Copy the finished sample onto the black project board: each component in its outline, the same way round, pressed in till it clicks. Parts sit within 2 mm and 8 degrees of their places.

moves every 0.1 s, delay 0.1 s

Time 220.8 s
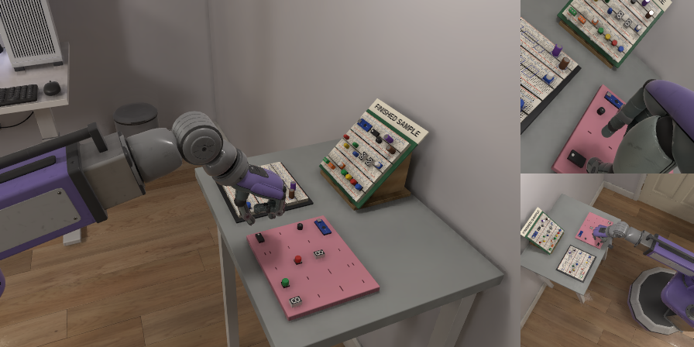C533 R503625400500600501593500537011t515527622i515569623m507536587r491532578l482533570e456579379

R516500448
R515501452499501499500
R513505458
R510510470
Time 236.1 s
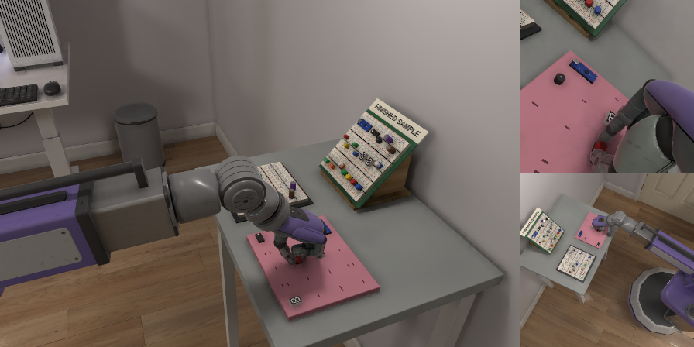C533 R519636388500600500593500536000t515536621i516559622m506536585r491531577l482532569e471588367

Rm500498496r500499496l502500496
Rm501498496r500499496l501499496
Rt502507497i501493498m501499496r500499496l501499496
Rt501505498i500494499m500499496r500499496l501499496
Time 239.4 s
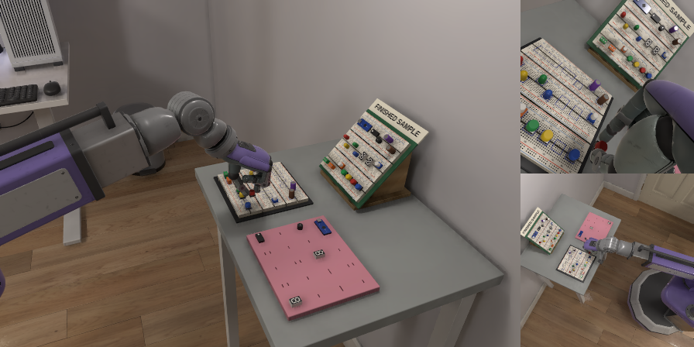C533 R496626427500600500593500536000t515536621i516560622m507533579r492530572l483531564e451580399

R492507512
R496511506
R499514502
R500512499
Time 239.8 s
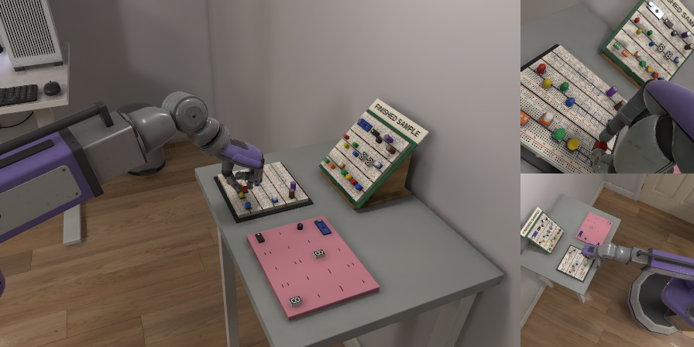C533 R493629432500600500593500536000t515536621i516560622m507533579r492530572l483531564e448582404

R499508499
hold
hold
R500499499
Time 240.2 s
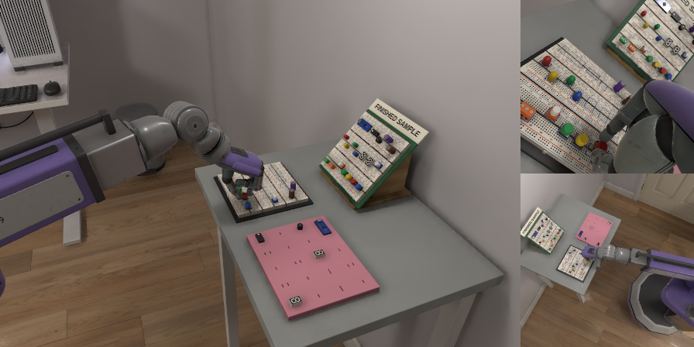C533 R493633432500600500593500536000t515536621i516560622m507533579r492530572l483531564e448586403

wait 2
R499501499
R499503498
R499504499
R500503499
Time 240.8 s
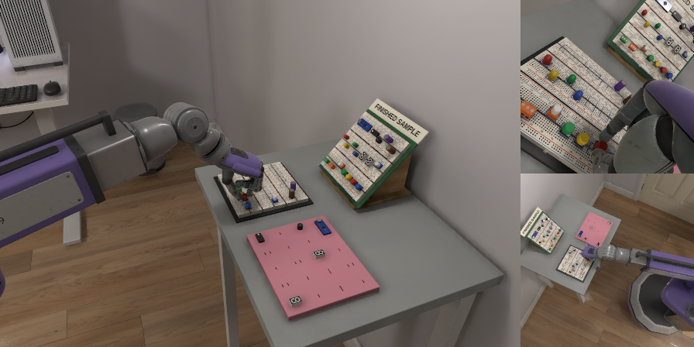C533 R493634432500600500593500536000t515536621i516560622m507533579r492530572l483531564e448586403

R500502499
hold
hold
hold
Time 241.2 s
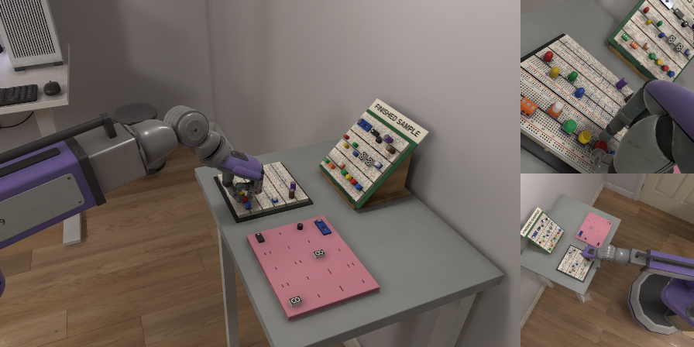C533 R493635432500600500593500536000t515536621i516560622m507533579r492530572l483531564e448587403

R499500499t501507498i501493499r500500498
R499501499t501508497i501491498m500500497r500499496l501500498
R500502499m500499496l501500497
R500502499m500499496r500499496l501500497
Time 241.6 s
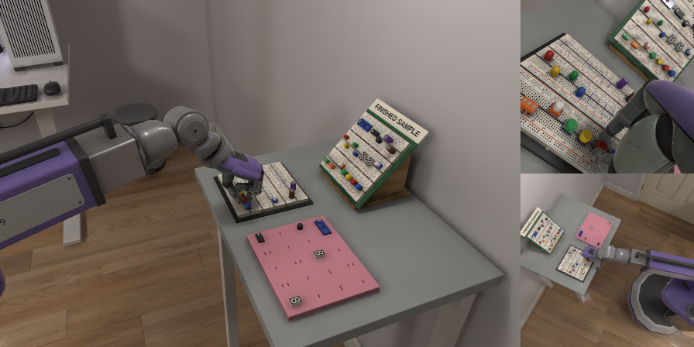C533 R493636432500600500593500536000t515537621i516560622m507533578r492529570l483530562e448588403

Rm500499496r500499496l501500497
Rt501508498m500499496r500500496
hold
Rm500500497r500500497l500501499
hold
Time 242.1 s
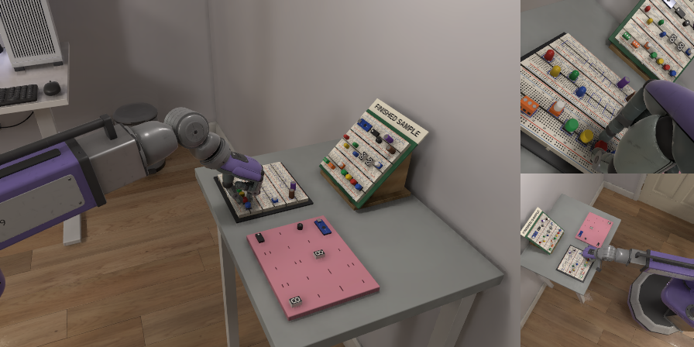C533 R493636432500600500593500536000t516537621i516560622m507532571r492529565l483531557e448588403

Rt501504499i501496499m500500499r500500499
Rt500500499i500499500m500500501r500500501l500499501
R500499499t500499500i500501500
hold
Rt500499500i500501500m500500501l501500500
R499499499t500499500
R499496499t500495500i499505501m500500501r500500501l501500501
R499490499t500492500i499507501m500501507r499501505l500500504
R500485499m500501506r499501506l500501508
